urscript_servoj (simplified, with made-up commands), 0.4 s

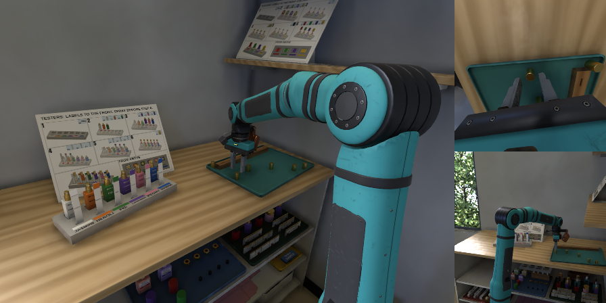R joints 2 5 104 0 70 56, 696 -23 60, 0 0 -100, 85 53 0, 36. Camera -93 339 488, 86 -34 -38, -35 -94 5
servoj([0.0356, 0.0938, 1.8186, -0.0004, 1.2257, 0.9737])
rq_move(172)

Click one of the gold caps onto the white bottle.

servoj([0.0369, 0.1078, 1.8578, -0.0003, 1.1732, 0.9722])
rq_move(192)
